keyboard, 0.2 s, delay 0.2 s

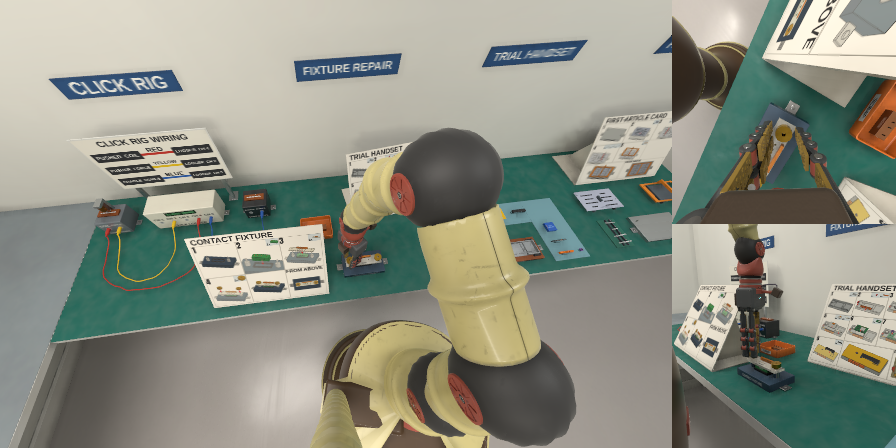R 54 859 349, 0 100 -1, -63 1 78, 36. Base. Camera 939, 0 87 50, 100 0 0

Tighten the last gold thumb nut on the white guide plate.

> q21 x18
